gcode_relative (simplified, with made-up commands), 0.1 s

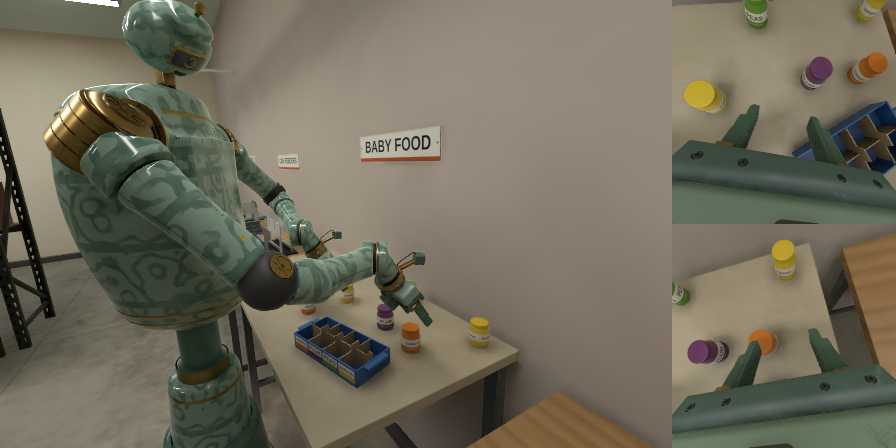R 547 1 987, 52 25 -82, 42 -91 -1, 64. L 371 236 984, 57 1 -82, 3 -100 0, 64. Base. Camera 346 -719 1388, 2 98 -21, 100 -3 -5

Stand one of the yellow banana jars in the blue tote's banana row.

T2 G91 G1 X0.5 Y1.1 Z0.4 A0.1 B-0.2 C-0.3 S64.4
